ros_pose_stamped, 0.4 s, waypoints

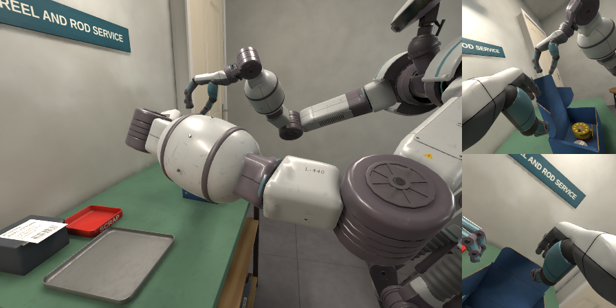R 857 2 1147, 42 -4 -90, 90 -8 43, 41, tips 22 27 153, 30 88 155, 5 88 155. L 841 176 1052, 5 -70 -71, -38 64 -66, 70, tips 21 -13 153, 30 -103 154, 6 -103 154. Base. Camera 518 856 1211, 23 -94 -27, -97 -23 -1
right_pose: {position: {x: 0.8568, y: 0.0023, z: 1.1474}, orientation: {x: 0.720, y: 0.659, z: 0.145, w: 0.163}}
right_gripper: {position: 0.0405}
right_thumb: {thumb_x: 0.0216, thumb_y: 0.0273, thumb_z: 0.1530}
right_index: {index_x: 0.0298, index_y: 0.0882, index_z: 0.1547}
right_middle: {middle_x: 0.0054, middle_y: 0.0883, middle_z: 0.1547}
left_pose: {position: {x: 0.8412, y: 0.1756, z: 1.0516}, orientation: {x: 0.190, y: -0.905, z: 0.376, w: 0.053}}
left_gripper: {position: 0.0700}
left_thumb: {thumb_x: 0.0214, thumb_y: -0.0128, thumb_z: 0.1529}
left_index: {index_x: 0.0299, index_y: -0.1030, index_z: 0.1544}
left_middle: {middle_x: 0.0057, middle_y: -0.1033, middle_z: 0.1542}
base: {forward: 0.0000, left: 0.0000, turn_left: 0.000}

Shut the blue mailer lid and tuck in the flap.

right_pose: {position: {x: 0.8709, y: 0.0000, z: 1.0988}, orientation: {x: 0.741, y: 0.634, z: 0.141, w: 0.171}}
right_gripper: {position: 0.0315}
right_thumb: {thumb_x: 0.0217, thumb_y: 0.0326, thumb_z: 0.1529}
right_index: {index_x: 0.0298, index_y: 0.0810, index_z: 0.1545}
right_middle: {middle_x: 0.0055, middle_y: 0.0821, middle_z: 0.1545}
left_pose: {position: {x: 0.8417, y: 0.1756, z: 1.0509}, orientation: {x: 0.190, y: -0.905, z: 0.376, w: 0.054}}
left_gripper: {position: 0.0701}
left_thumb: {thumb_x: 0.0216, thumb_y: -0.0122, thumb_z: 0.1530}
left_index: {index_x: 0.0299, index_y: -0.1031, index_z: 0.1544}
left_middle: {middle_x: 0.0058, middle_y: -0.1034, middle_z: 0.1542}
base: {forward: -0.0001, left: 0.0000, turn_left: 0.000}
